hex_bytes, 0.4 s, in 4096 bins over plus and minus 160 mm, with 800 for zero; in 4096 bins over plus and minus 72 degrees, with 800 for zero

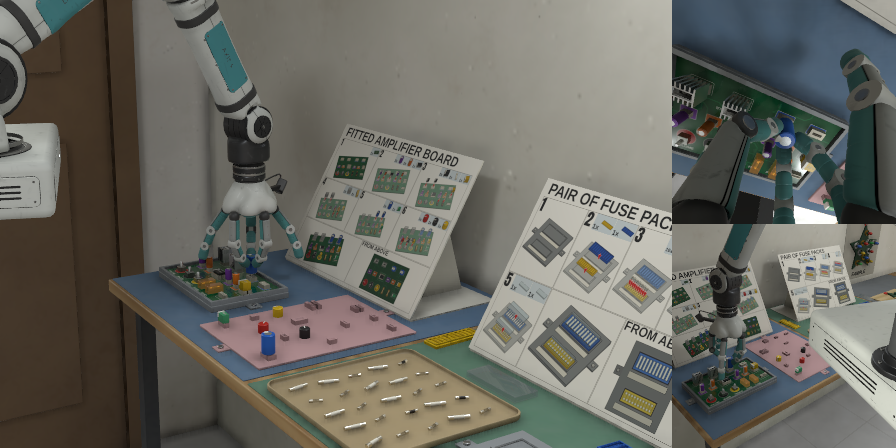R -156 596 1895, 0 100 0, 5 0 -100, 16, tips 0 -15 146, 89 -29 145, 10 14 147, -9 12 146, -89 -29 145. Base. Camera 650, 0 27 96, 100 0 0

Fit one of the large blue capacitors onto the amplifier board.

7FB7FF8608008007FCFEC80080080080080080080080080080380C7FF800800800800800800
